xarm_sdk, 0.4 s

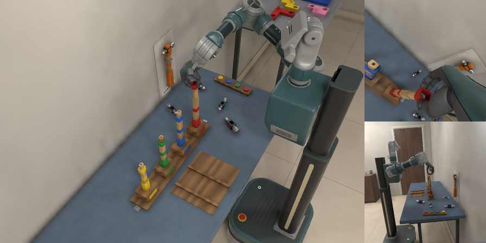R 455 56 322, -20 -15 -97, 98 3 -21, 22, tips 15 29 124, 24 66 125, 6 66 125, -10 42 56, -22 41 51. Base. Camera -137 971 1304, 39 -54 -74, -83 -55 -4
arm.set_servo_cartesian([455.5, 55.8, 322.1, -167.8, 8.3, 93.7])
arm.set_gripper_position(194)
arm.move_thumb(15.3, 28.7, 124.3)
arm.move_index(23.7, 65.6, 125.3)
arm.move_middle(6.5, 65.5, 125.1)
arm.move_ring(-9.9, 42.4, 56.0)
arm.move_little(-21.8, 41.5, 51.4)
base.move(0.0, 0.0, 0.0)

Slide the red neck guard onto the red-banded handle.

arm.set_servo_cartesian([459.7, 55.7, 316.6, -166.4, 9.4, 92.4])
arm.set_gripper_position(62)
arm.move_thumb(17.2, 45.8, 119.3)
arm.move_index(22.4, 57.1, 123.0)
arm.move_middle(6.0, 56.1, 121.5)
arm.move_ring(-10.1, 42.3, 56.1)
arm.move_little(-21.3, 41.0, 51.7)
base.move(-0.1, 0.1, 0.0)
